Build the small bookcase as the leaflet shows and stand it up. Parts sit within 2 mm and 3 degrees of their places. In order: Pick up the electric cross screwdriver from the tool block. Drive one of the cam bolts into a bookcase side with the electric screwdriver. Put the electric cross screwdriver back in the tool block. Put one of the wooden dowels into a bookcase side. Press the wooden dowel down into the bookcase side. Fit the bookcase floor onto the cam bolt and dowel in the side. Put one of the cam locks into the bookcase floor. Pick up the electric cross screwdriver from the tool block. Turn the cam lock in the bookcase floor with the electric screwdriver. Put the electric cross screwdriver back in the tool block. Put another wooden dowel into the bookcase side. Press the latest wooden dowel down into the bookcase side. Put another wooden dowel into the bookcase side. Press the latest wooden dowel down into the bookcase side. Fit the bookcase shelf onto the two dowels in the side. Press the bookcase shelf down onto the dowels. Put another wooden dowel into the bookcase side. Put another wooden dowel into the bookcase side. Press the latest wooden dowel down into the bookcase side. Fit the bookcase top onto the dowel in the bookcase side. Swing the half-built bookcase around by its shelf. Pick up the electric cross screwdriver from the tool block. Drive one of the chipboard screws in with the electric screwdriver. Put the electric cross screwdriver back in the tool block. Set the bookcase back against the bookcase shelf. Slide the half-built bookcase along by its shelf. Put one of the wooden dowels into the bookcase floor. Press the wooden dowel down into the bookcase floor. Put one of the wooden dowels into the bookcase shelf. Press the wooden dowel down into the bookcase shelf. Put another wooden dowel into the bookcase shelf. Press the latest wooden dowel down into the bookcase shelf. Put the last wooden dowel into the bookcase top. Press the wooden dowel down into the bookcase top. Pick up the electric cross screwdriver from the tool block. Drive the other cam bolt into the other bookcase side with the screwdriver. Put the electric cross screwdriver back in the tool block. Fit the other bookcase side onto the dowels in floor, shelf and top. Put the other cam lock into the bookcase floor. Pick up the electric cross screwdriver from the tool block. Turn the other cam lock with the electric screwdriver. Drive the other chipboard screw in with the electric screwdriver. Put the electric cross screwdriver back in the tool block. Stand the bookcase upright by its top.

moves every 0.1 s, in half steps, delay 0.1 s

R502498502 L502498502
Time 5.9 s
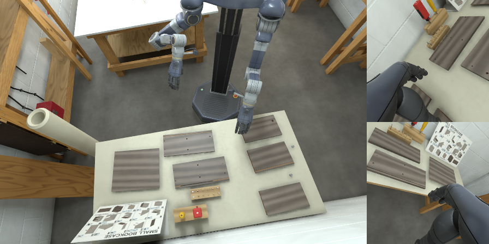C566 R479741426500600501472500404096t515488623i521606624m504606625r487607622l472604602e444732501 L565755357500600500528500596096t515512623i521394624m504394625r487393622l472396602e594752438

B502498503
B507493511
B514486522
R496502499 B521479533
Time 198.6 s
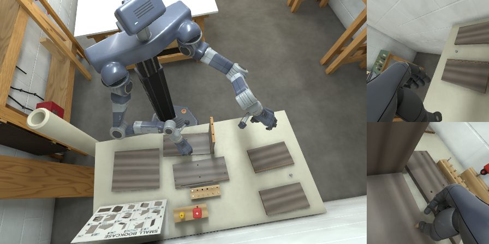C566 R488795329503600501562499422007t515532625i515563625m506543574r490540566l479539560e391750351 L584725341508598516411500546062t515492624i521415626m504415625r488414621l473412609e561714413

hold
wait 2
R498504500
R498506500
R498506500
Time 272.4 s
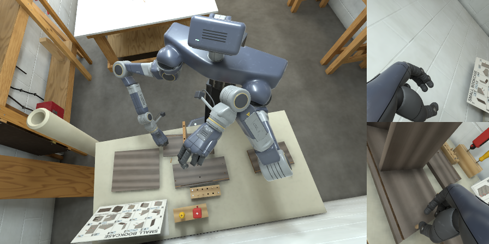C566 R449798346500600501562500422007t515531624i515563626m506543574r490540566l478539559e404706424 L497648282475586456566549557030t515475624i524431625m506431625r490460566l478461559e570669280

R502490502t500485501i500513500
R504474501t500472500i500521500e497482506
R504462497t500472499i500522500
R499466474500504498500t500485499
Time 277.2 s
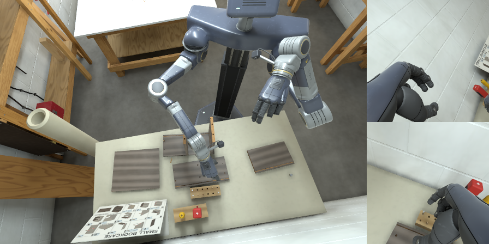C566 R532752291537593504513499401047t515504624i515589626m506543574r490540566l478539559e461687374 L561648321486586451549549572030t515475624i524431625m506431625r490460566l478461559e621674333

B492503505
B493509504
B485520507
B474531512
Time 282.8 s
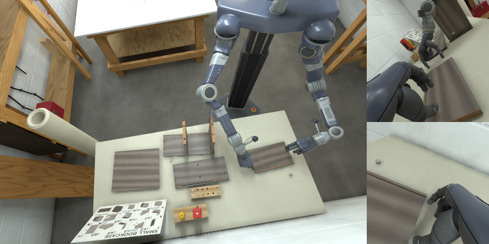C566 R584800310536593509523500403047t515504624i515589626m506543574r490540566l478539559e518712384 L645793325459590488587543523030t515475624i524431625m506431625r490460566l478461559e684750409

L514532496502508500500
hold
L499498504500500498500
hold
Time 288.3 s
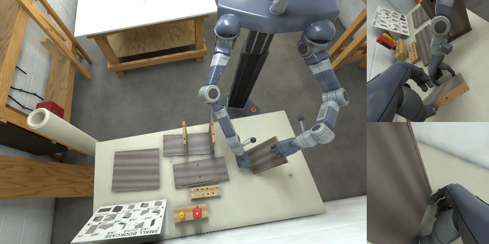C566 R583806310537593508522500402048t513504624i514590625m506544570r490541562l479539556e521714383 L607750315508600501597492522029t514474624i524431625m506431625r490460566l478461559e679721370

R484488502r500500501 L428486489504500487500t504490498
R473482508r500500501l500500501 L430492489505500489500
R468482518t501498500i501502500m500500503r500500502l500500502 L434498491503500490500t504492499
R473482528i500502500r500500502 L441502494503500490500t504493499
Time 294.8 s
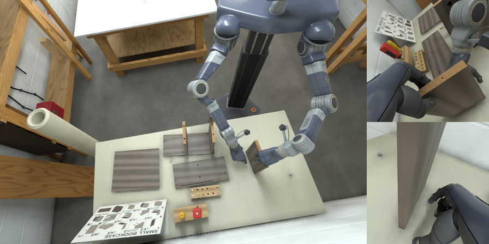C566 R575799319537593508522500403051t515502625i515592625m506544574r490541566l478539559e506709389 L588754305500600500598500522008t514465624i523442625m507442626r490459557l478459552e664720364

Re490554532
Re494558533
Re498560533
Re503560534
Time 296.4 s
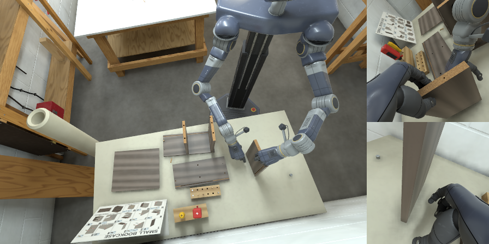C566 R571790322534594502520495402051t515502625i515592625m506544574r490541566l478539559e512747418 L587748307501600500598500522008t515465624i523441625m507442626r490458556l478459551e666717364

R468398531483504512500e475498526 L512456571
R465400525487504512500e474490514 L509462567
R464400515489504510500e471480498 L507472556
R465398509489504508500e470472486 L508480541
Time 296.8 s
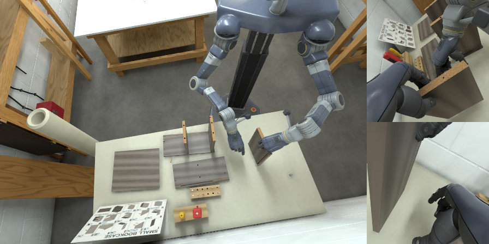C566 R564768327525596490517486403051t515502625i515592625m506544574r490541566l478539559e507745422 L590739321500600499598500522008t515465624i523441625m507442626r490458556l478459551e673719367

R464396505489502508500 L505488522
R464396503491502507500
R464398501491504507500 L500496502
R464398501491504507500e466452470
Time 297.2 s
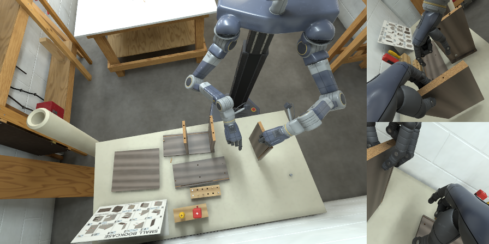C566 R556745327519596482515479404051t515502625i515592625m506544574r490541566l478539559e500738418 L591738325500600500598500522008t515465624i523441625m507442626r490458556l478459551e674719368

R462398505491502507500e464446475 Lt508452468m497529481r500499499
R457400508491502507500e467448480
R452404515491504507500e468452488
R446406519491504507500e465454497
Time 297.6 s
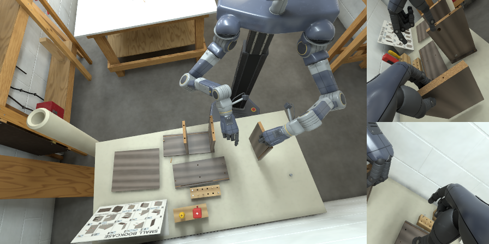C566 R546723328513596474514473405051t515502625i515592625m506544574r490541566l478539559e493727413 L591738325500600500598500522008t515465624i523441625m507442625r490457556l478459551e674719368

R444408520491504507500e468454500
R442410522491502507500e468454504
R442410522491502507500e469452506
R442410522491504507500e471448506
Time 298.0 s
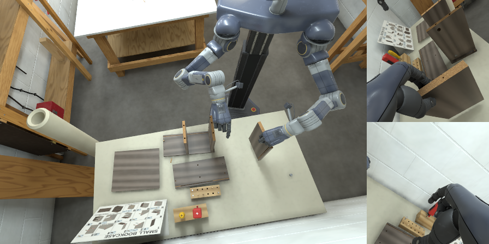C566 R533703332507594467514467407051t515502625i515592625m506544574r490541566l478539559e485716414 L591738325500600500598500522008t515465624i523441625m507442625r490457556l478459551e674719368

R444410522491504507500
R444410522489504508500
R444408522489504506500
R442410522491504505500
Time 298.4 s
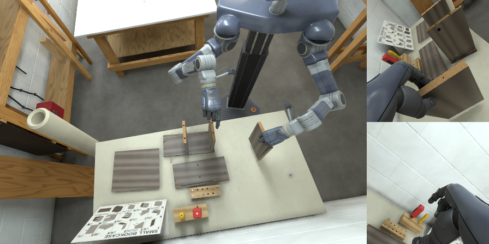C566 R521683336501592460513460409051t515502625i515592625m506544574r490541566l478539559e480705416 L591738325500600500598500522008t515465624i523441625m507442625r490457556l478459551e674719368

R442410522491502507500e483444510
R442410522491504507500e482442517
R444410522491504507500
R446414521491504507500
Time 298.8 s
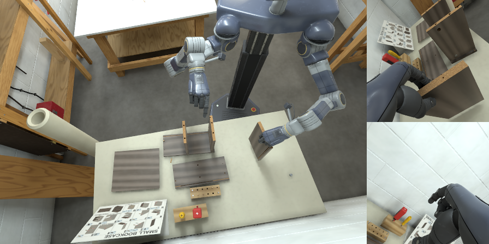C566 R507663340496589454513455412051t515502625i515592625m506544574r490541566l478539559e477693419 L591738325500600500598500522008t515465624i523441625m507442625r490457556l478459551e674719368

R456428518491502505500
R467446512493502505500
R485470508
hold
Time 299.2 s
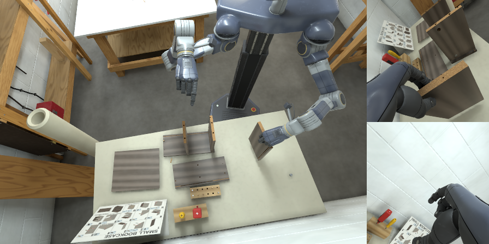C566 R498649343491586449513451414051t515502625i515592625m506544574r490541566l478539559e476686420 L591738325500600500598500522008t515465624i523441625m507442625r490457556l478459551e674719368

R502498502
hold
hold
B499498502
B498494504
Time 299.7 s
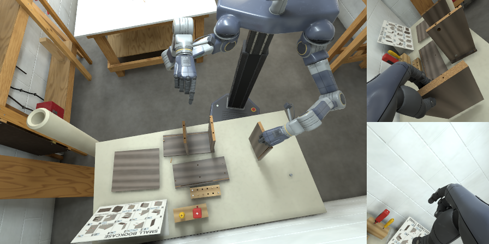C566 R498649343491586449513451414051t515502625i515592625m506544574r490541566l478539559e476686420 L591738325500600500598500522008t515465624i523441625m507442625r490457556l478459551e674719368

B496489507
B494485509
B493481512
B491477514
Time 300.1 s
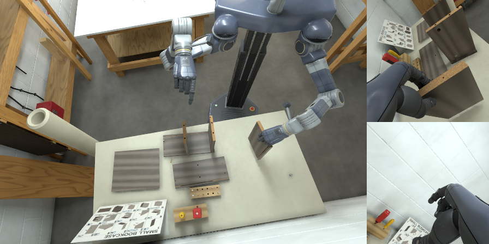C566 R496649343492586449515451414051t515502625i515592625m506544574r490541566l478539559e471686420 L590738327500600500597500524008t515465624i523441625m507442625r490457556l478459551e671719373

B490473517
Lt508452469 B489469519
B488466521
B486462524
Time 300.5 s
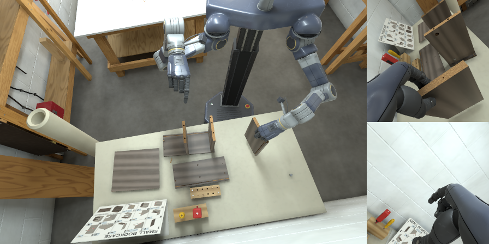C566 R491649344495586449520451415051t515502625i515592625m506544574r490541566l478539559e461686420 L585738334500600500596500530008t515465624i523441625m507442625r490457556l478459551e663719384

B485459526
B484455528
B483452530
B481449532
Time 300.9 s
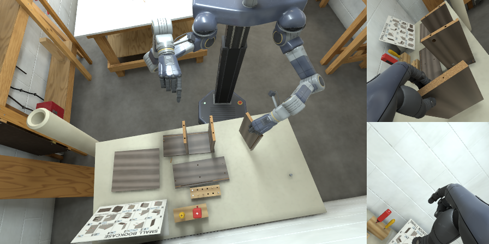C566 R484649345499586448527451417051t515502625i515592625m506544574r490541566l478539559e447686418 L578738342500600500593500537008t515465624i523442625m507442625r490457556l478459551e652719400

B481447533
B480444535
B480441537
B479439538
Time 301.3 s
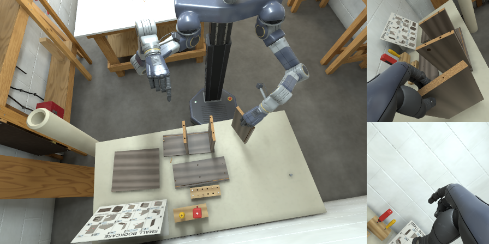C566 R474649346505586449535451421051t515502625i515592625m506544574r490541566l478539559e430686414 L568738353500600500588500547008t515465624i523442625m507442625r490457556l478459551e635719418

B478437539
B477436540
B477434541
B477433542
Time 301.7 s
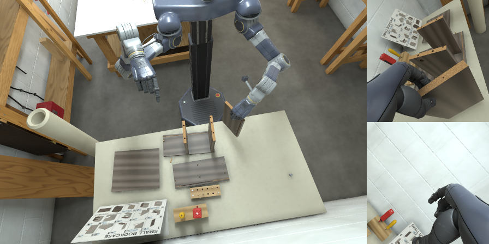C566 R462649345511586450545451425051t515502625i515592625m506544574r490541566l478539559e410686408 L555738364500600500582500557008t515465624i523442625m507442625r490457556l478459551e613719437

B477432542
B476432543
B476431543
Lt507453469m498529480 B476431543
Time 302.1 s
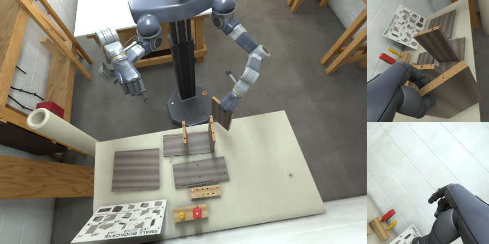C566 R450649343517586452554451432051t515502625i515592625m506544574r490541566l478539559e390686398 L540738373500600500574500567008t515465624i523442625m507442625r490457556l478459551e588719453

B476431543
B476431543
B477431543
B477433542
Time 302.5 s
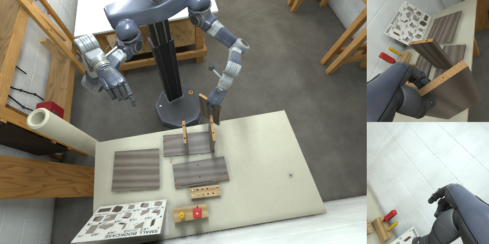C566 R438649339524586454563451440051t515502625i515592625m506544574r490541566l478539559e372686385 L523738381500600500564500577008t514465624i523441625m506442625r490457556l478459551e560719466

B477434541
B477435540
B478437539
B479439538
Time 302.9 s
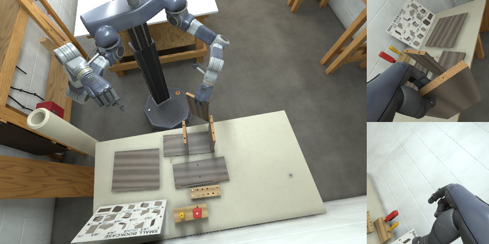C566 R427649333529586458570451448051t515502625i515592625m506544574r490541566l478539559e356686372 L506738386500600500554500584008t514465624i523441625m506442625r490457556l478459551e533719476

B479441537
B480443536
B481446534
B482448532
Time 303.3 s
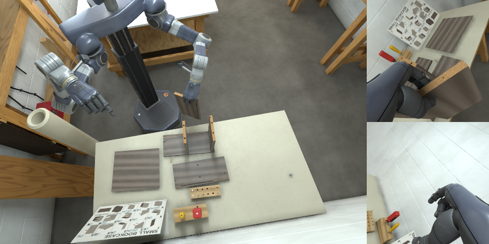C566 R418649328534586461575450456051t515502625i515592625m506544574r490541566l478539559e343686358 L491738389500600500544500590008t514465624i523441625m506442625r490457556l478459551e508719481

B482451530
B483454529
B485458527
B486461524
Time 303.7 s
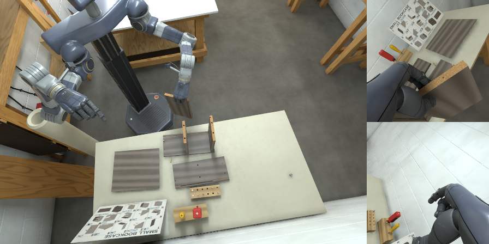C566 R411649322537586464579450463051t515502625i515592625m506544574r490541566l478539559e334686346 L478738389501600500536500593008t514465624i523441625m506442625r490457556l478459551e487719483

B487465522
B488469520
B490473518
Lt506453470i495527485m499529481 B491476515
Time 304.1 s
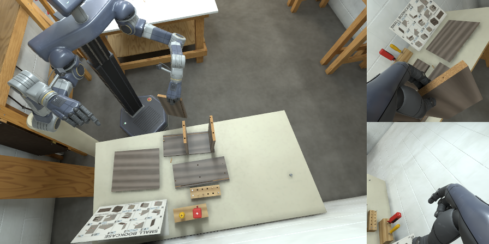C566 R407649318540586467581451468051t515502625i515592625m506544574r490541566l478539559e329686337 L469738389500600500530500595008t514465624i523441625m506442625r490457556l478459551e473719483

B493480512
B494484510
Li494525487 B496488507
B497492505
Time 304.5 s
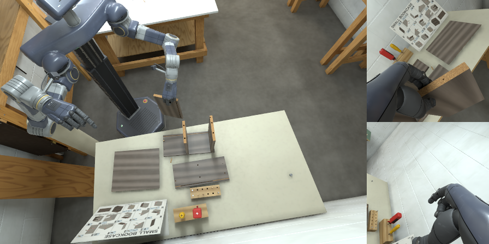C566 R405649315541586468582450471051t515502625i515592625m506544574r490541566l478539559e326686332 L464738389500600500526500596008t513465624i524443625m506442625r490457556l478459551e465719483

hold
hold
hold
hold
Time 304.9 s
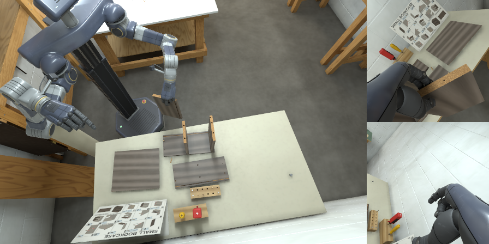C566 R405649315541586469582451472051t515502625i515592625m506544574r490541566l478539559e326686332 L464738389500600500526500597008t513465624i525443625m506442625r490457556l478459551e465719483

Lt509452470
hold
hold
hold
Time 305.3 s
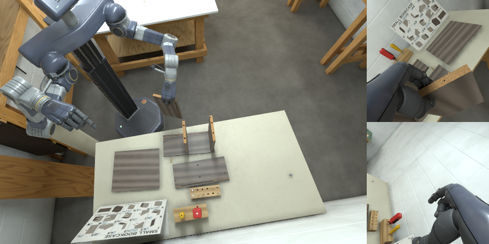C566 R405649315541586469582451472051t515502625i515592625m506544574r490541566l478539559e326686332 L464738389500600500526500597008t513465624i525443625m506442625r490457556l478459551e465719483

hold
L503496494502490500500
L506494483504478499500
L507492475506470499500
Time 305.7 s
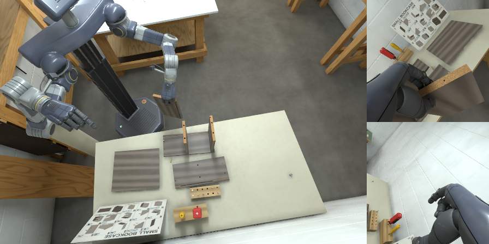C566 R405649315541586469582451472051t515502625i515592625m506544574r490541566l478539559e326686332 L464737388501600501521499598008t513465624i525443625m506442625r490457556l478459551e465718481

L506494473506466501500
L508494471506462501500
L508494471504462501500
L508494471504462501500t510452470i493525487
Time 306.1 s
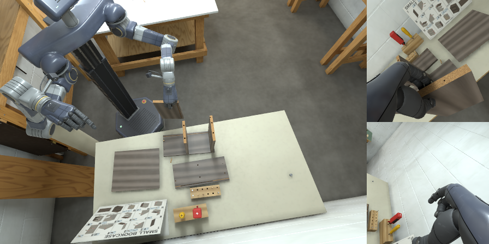C566 R405649315541586469582451472051t515502625i515592625m506544574r490541566l478539559e326686332 L466737381499600506494494600008t513465624i525443625m506442625r490457556l478459551e465715475

L508494471504462501500
L506496471504462501500
L504496473502464502500e497480466
L503496473502464502500e495480466
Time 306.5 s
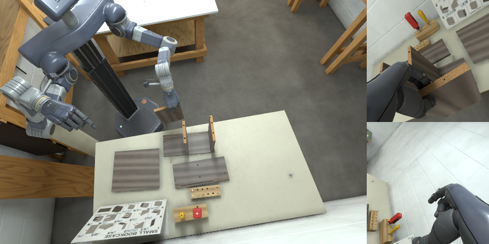C566 R405649315541586469582451472051t515502625i515592625m506544574r490541566l478539559e326686332 L468737374495600508466491594008t514465624i524442625m506442625r490457556l478459551e465711467

L503496473503462504500t509452469i494526486e491484463
L499496474501462504500e489486461
L499498474500462502500e487488459
L496500472500462502500e484486458
